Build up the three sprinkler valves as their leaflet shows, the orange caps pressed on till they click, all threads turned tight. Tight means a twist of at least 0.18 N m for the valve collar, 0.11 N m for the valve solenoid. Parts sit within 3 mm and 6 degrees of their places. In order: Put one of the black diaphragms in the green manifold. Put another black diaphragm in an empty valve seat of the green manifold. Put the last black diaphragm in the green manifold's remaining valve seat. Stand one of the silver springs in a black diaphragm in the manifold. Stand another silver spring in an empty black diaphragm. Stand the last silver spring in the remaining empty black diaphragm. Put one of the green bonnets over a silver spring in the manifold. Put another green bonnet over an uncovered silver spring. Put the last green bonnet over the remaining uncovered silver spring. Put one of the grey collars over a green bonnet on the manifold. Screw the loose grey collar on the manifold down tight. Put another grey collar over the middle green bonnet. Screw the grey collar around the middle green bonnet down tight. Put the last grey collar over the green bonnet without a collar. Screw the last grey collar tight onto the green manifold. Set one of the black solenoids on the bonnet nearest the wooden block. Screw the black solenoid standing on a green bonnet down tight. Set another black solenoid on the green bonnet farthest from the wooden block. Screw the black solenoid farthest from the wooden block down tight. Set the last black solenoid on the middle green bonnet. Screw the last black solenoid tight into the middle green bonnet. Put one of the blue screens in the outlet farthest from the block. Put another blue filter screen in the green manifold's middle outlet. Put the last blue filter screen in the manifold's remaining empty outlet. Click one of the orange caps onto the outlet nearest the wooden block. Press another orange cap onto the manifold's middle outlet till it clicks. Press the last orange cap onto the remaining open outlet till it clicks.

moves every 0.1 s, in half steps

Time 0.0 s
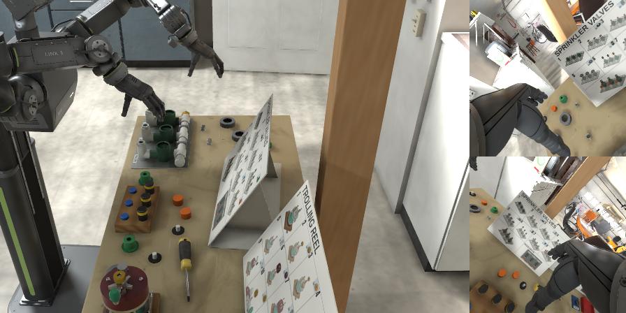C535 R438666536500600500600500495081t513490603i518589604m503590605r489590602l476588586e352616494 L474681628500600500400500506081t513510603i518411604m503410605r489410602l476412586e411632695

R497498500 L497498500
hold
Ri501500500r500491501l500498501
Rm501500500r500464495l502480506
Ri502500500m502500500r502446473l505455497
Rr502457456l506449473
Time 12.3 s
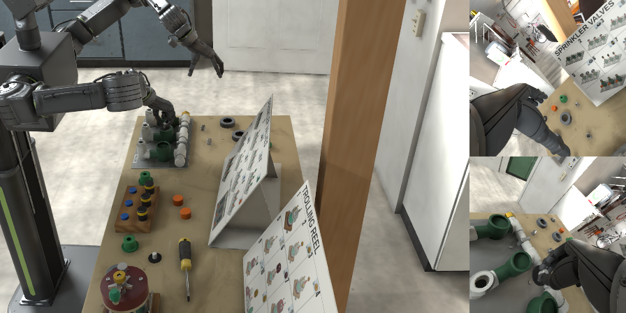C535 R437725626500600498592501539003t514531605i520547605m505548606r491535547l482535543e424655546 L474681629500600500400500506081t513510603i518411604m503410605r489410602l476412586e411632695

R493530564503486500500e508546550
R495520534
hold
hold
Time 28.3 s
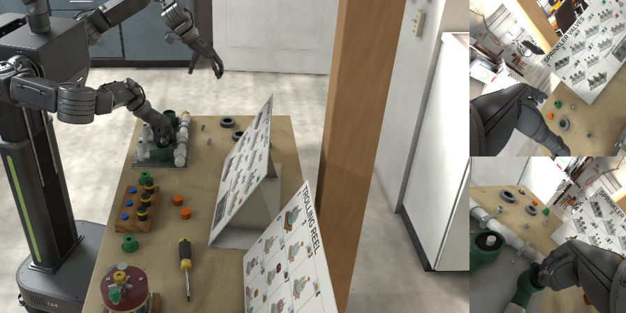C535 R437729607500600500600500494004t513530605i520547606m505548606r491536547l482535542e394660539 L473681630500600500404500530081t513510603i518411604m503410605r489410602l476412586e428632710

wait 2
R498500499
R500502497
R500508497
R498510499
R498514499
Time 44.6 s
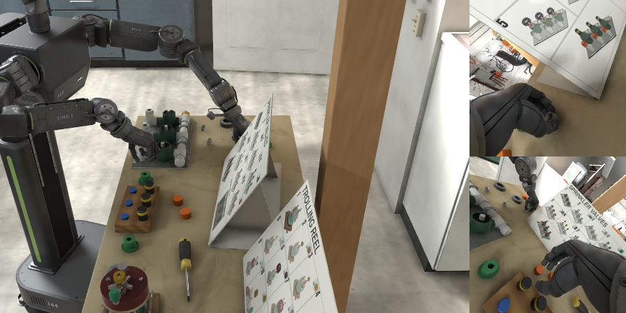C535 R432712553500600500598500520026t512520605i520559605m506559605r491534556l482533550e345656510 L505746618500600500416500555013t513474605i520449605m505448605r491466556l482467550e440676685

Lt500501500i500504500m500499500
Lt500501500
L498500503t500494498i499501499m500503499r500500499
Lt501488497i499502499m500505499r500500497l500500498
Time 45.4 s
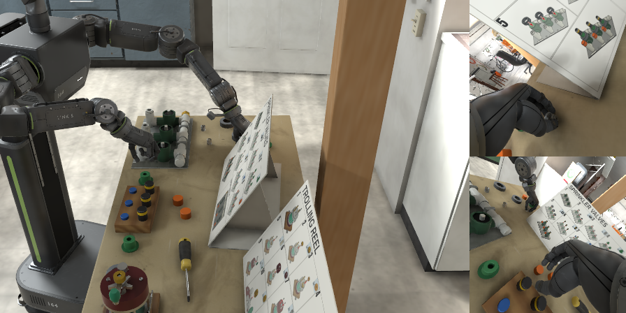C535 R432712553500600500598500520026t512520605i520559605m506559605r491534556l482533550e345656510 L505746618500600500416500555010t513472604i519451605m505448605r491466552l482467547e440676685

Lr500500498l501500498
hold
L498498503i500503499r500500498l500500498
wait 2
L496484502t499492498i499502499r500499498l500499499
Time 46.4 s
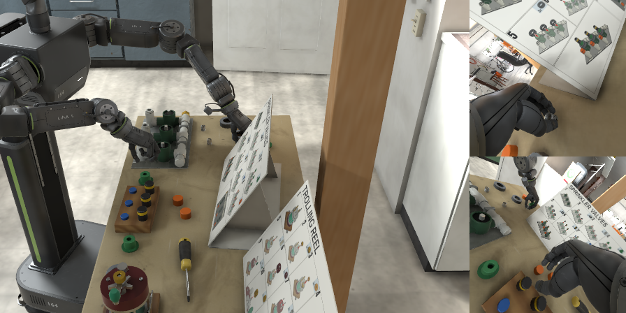C535 R432712553500600500598500520026t512520605i520559605m506559605r491534556l482533550e345656510 L502741620500600500416500555010t512472605i519451605m505448605r492466548l482466544e440671691

L377448526500500500500t500491497i500503499m500506497e491446580
L365450518t500489497i500504499m500507497r500499499e488456571
L360452509t500489496r500499499e486462559
L357456502e488468543
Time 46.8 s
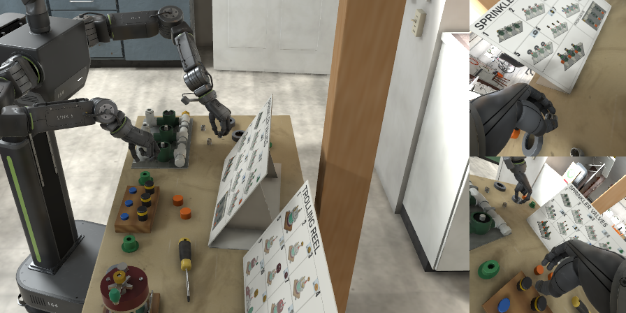C535 R432712554500600500598500520026t512520605i520559605m506559605r491534556l482533550e345656510 L482733623501600500416501555010t512472604i520452605m505448605r492464547l482465543e439663703

L358458495
L358462488
L357466482
L358470470e506484468
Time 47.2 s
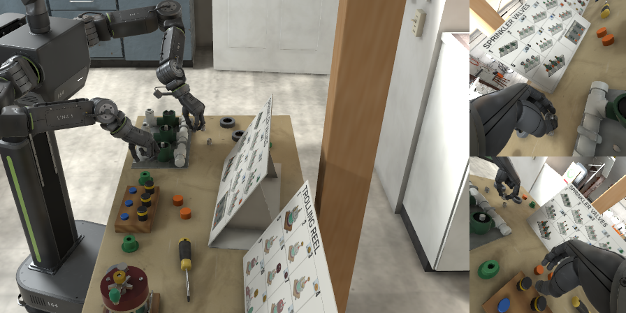C535 R432712554500600500598500520026t512520605i520559605m506559605r491534556l482533550e345656510 L460727621501600500416501555009t512472604i520452605m505448605r492464547l482465543e438660707

L362476461
L378490443e515490419
L401506432e512484395
L437516437e508486404
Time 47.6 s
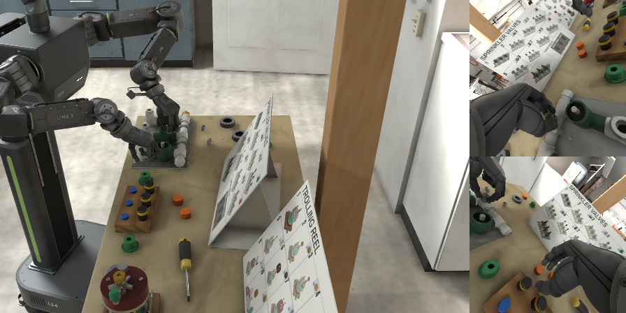C535 R432712554500600500598500520026t512520605i520559605m506559605r491534556l482533550e345656510 L440725613501600500416501555009t512472604i520452605m505448605r492464547l482465543e440658696

L469518450
L491514471500500500500
Lt500493498i499501499m500506497
hold
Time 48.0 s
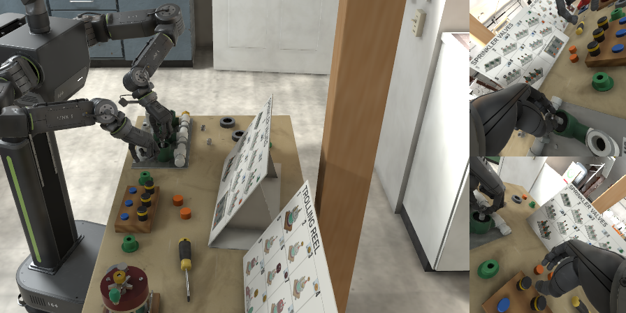C535 R432712553500600500598500520026t512520605i520559605m506559605r491534556l482533550e345656510 L437727606500600500416500555010t512472604i520452605m505448605r492464547l482465543e440657687

hold
Lm499506498
hold
hold
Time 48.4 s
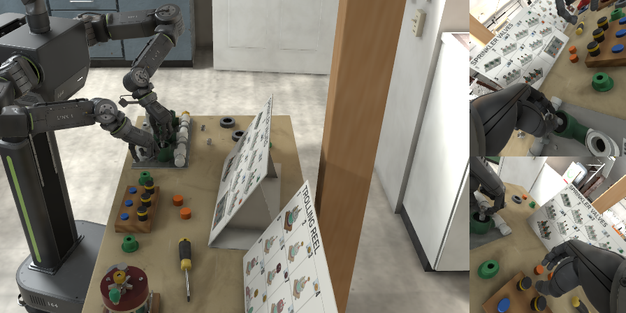C535 R432712553500600500598500520026t512520605i520559605m506559605r491534556l482533550e345656510 L437727606500600500416500555010t512472604i519451604m505448605r492464547l482465543e440657687

L499500502
L499504502
L499508502
L499512502
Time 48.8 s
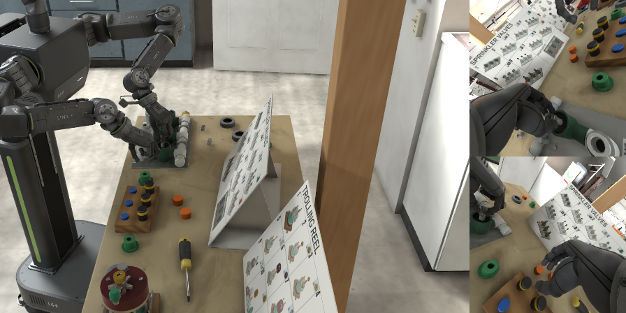C535 R432712553500600500598500520026t512520605i520559605m506559605r491534556l482533550e345656510 L437728606500600500416500555010t512472604i519451604m504448605r492464547l482465543e440657687

L499512502
L499514502
L500514503
L499514504
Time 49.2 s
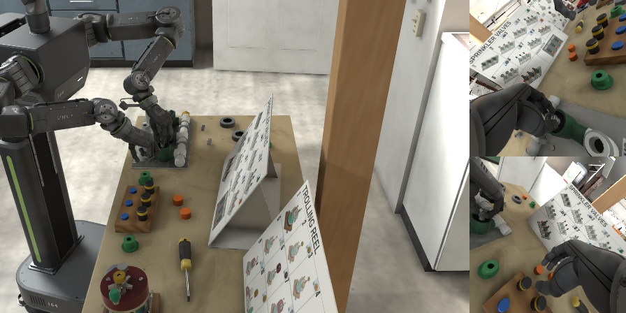C535 R432712553500600500598500520026t512520605i520559605m506559605r491534556l482533550e345656510 L437730606500600500416500555010t512472604i519451604m504448605r492464547l482465543e440659686

L498514503
L498514503
L499512502
L499506502
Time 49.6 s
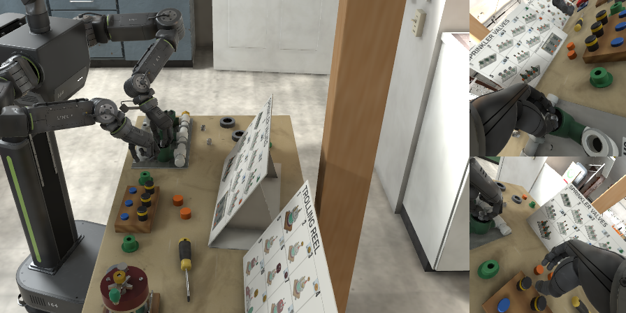C535 R432712553500600500598500520026t512520605i520559605m506559605r491534556l482533550e345656510 L437733606500600500416500555010t512472604i519451604m504448605r492464547l482465543e441661686

hold
hold
hold
L498500503500498500500t500495499i500501500m500504498
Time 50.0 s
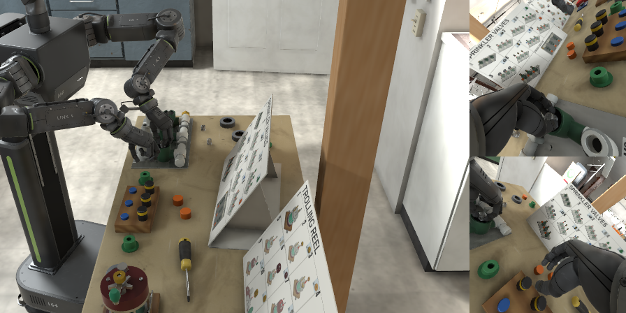C535 R432712553500600500598500520026t512520605i520559605m506559605r491534556l482533550e345656510 L437733606500600500416500555010t512472604i519451604m504448605r492464547l482465543e441661686

L498500503500496500500t500499500i500501500m500501500
Lt500501500i500499500m500499500
L499498502t500501500i500498500m500498500
L499496502500498500500t500502500i500497500m500498500
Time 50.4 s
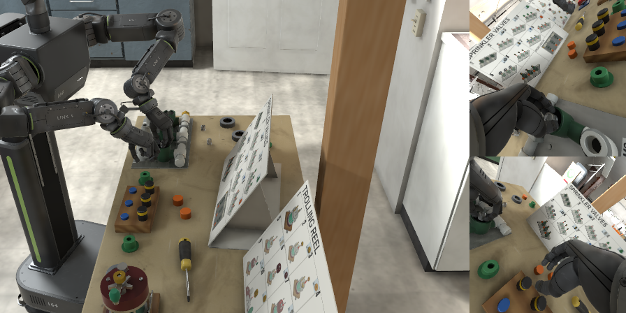C535 R432712553500600500598500520026t512520605i520559605m506559605r491534556l482533550e345656510 L437733606500600500415500553014t512474605i520450605m504447605r492464547l482465543e441661686

L499492502t500502500i500497500m500497500
L499480502500504500500t500507500i500493500m500494500r500500501l500500501
L502468504500510500500t500509500i500490501m500491500r500502505l501503503
L513448512500520500500i500491501r500501504l500501503e494458535
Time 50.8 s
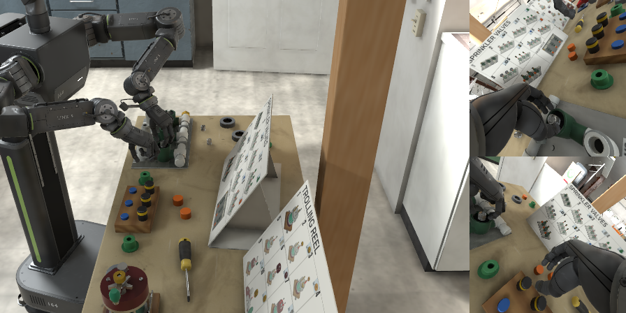C535 R432712553500600500598500520026t512520605i520559605m506559605r491534556l482533550e345656510 L437730606500600501417500556029t512482605i520441605m505439605r492465550l482466545e440660686

L529436524500530500500m501496500r500502504l501502503e491450563
L559448541500540500500i500497500r500501504l500500504e487458589
L586472558499546502500e482476603
L607502571499548502500r500499503e480492602
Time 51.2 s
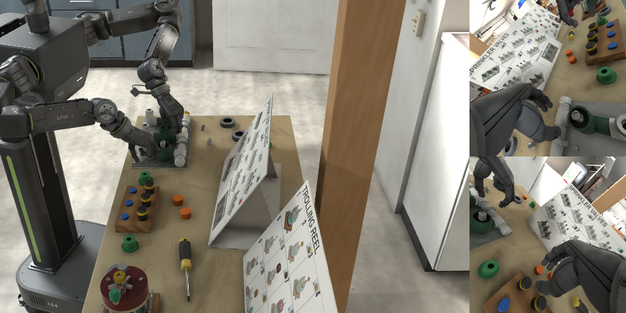C535 R431712553500600500598500520026t512520605i520559605m506559605r491534556l482533550e345656510 L447723612500600501431499572035t512484605i520437605m505437605r492467554l482467549e439653698

L612520577497548500500r500500501l500500501e480500585
L612534577498548499500r500500501l500500501
L609544575498548499500
L602554567498546496500
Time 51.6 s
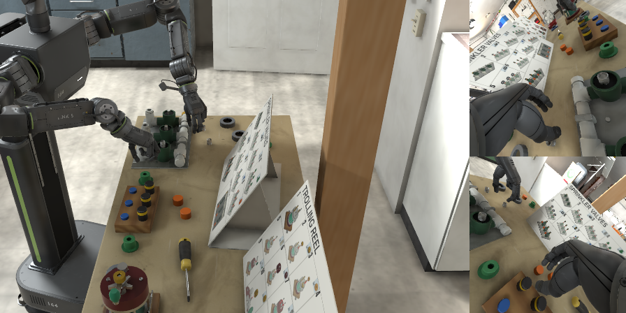C535 R432712554500600500598500520026t512520605i520559605m506559605r491534556l482533550e345656510 L464729624498600501453498588035t512484605i520437605m505437605r492466555l482467550e436653710

L592560557498542496500
L565558543498534496500
L540548527498524499500
L517532515498514499500
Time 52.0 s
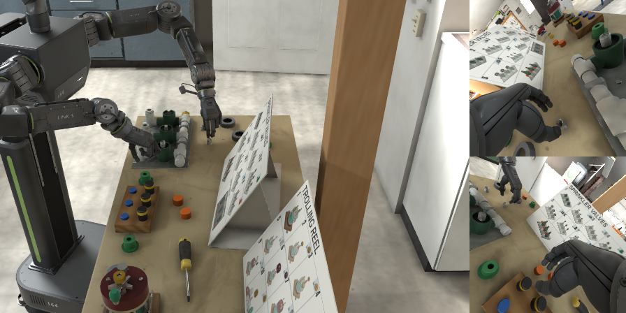C535 R432712554500600500598500520026t512520605i520559605m506559605r491534556l482533550e345656510 L475738630499600500469500595035t512484605i520437605m505437605r492466555l482467550e436662712

L505516506
hold
hold
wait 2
L497510500t500495500i500505500m500505500
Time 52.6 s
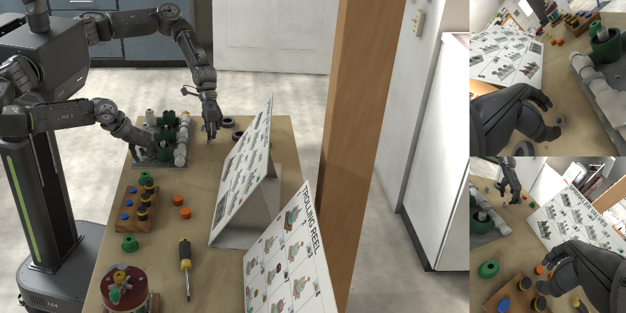C535 R432712554500600500598500520026t512520605i520559605m506559605r491534556l482533550e345656510 L476739631500600500471500596035t512484605i520437605m505437605r492466555l482467550e436664712

L498524499
L498536499t500495500i500505500m500505500
L497540500t500496500i500506500m500505500
L499530502t500496500i500506500m500505500
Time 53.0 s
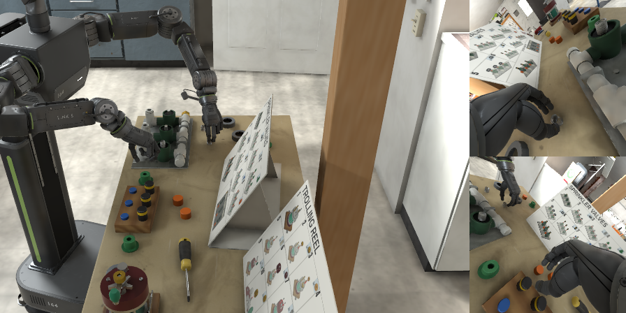C535 R432712554500600500598500520026t512520605i520559605m506559605r491534556l482533550e345656510 L476744631500600500471500596023t512479605i520443606m505443605r492466555l482467550e437667711

Lt500496500i500506500m500505500
Lt500496500i500506500m500505500
Lt500495500i500506500m500505500
Lt500499500i500503500m500505500
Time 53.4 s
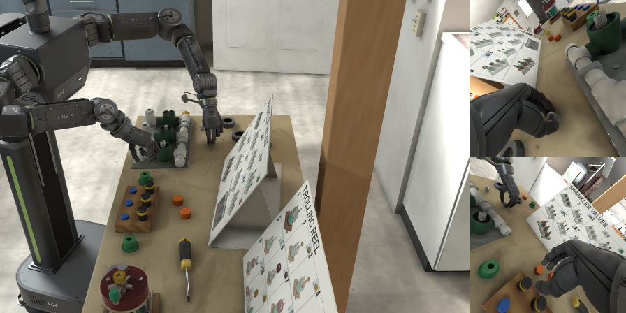C535 R432712554500600500598500520026t512520605i520559605m506559605r491534556l482533550e345656510 L476746631500600500471500596013t512475605i520449606m505449605r492466555l482467550e437669711

Li500501499m500505500
Lt501496499i500504499m500501499
Lt501490497i499506498m500502498r500500499
Lt501487497i499507498r500500497l501500498
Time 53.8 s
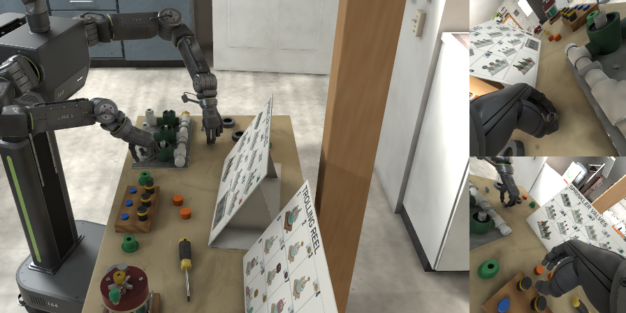C535 R432712554500600500598500520026t512520605i520559605m506559605r491534556l482533550e345656510 L476746631500600500471500596012t512475605i520451606m506451605r492466555l482467550e437669711

Lm499503499
Lt502490497
Lr500500498l500500498
L497496500r500500498
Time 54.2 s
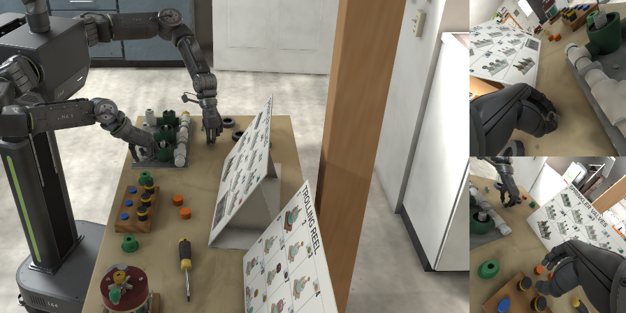C535 R432712554500600500598500520026t512520605i520559605m506559605r491534556l482533550e345656510 L476746631500600500471500596010t511474604i521451606m505452605r492467552l482467548e437669711

L492486501500502500500
L486474502501504498500r500500498l500500498
L465452504501508498500
L441434506500510500500e486450532
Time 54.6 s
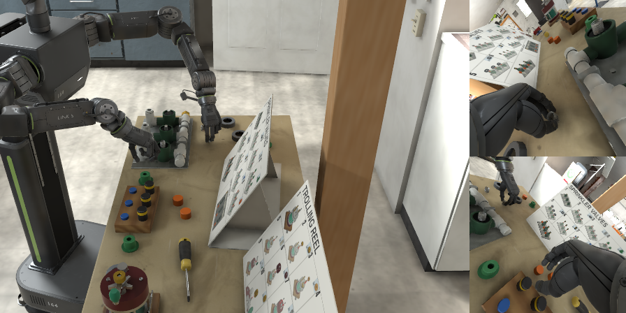C535 R432712554500600500598500520026t512520605i520559605m506559605r491534556l482533550e345656510 L474743631500600500472500596010t512474604i521451606m505452605r492467550l482467545e436666712

L414422509500512500500t503490498i498507498r500499498l500499498
L395422512500514500500t503488497i498508497m500504498
L382426512500514500500t503487497i498509497
L376436513500516500500t502487496r499499499l500499499e472458542
